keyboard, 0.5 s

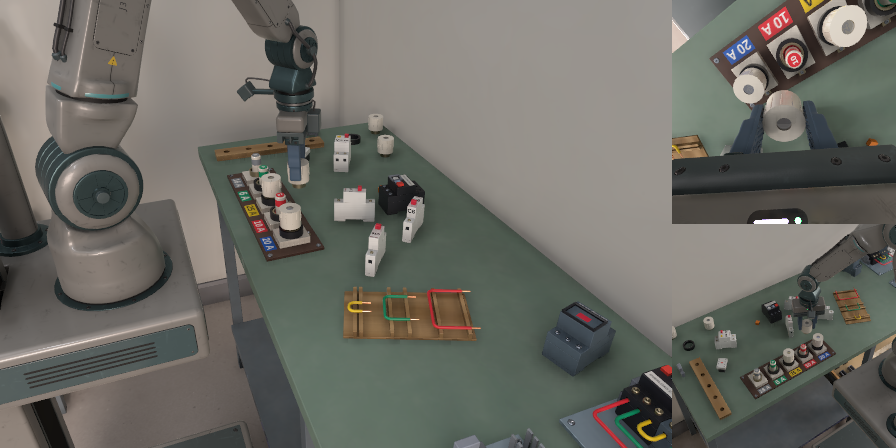R -73 443 928, 0 100 0, 10 0 99, 39. Base. Camera 1378, 0 52 85, 100 0 0

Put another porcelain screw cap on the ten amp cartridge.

> a30 f20 w13 q11 x10
